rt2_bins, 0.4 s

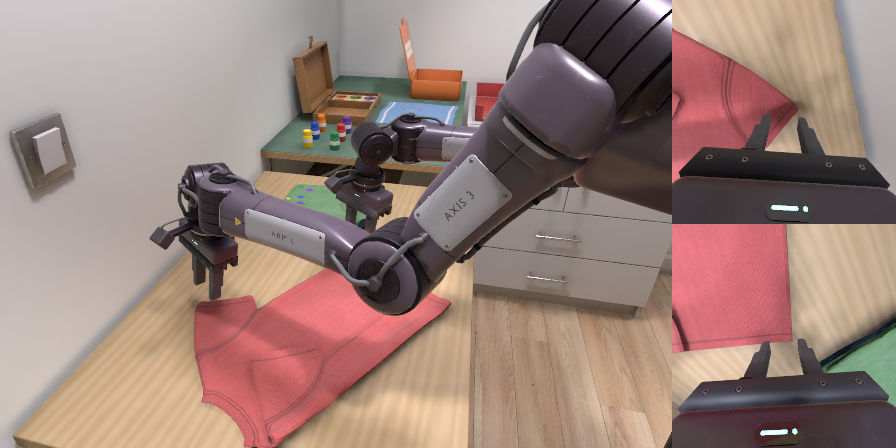R 548 34 61, 8 7 -99, 100 4 9, 39. L 613 354 66, 16 9 -98, 99 5 16, 39. Base. Camera -60 641 595, 64 -58 -51, -67 -74 -1

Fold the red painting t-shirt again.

0 133 130 111 125 144 128 165 141 126 109 128 154 128 165 128 128 128
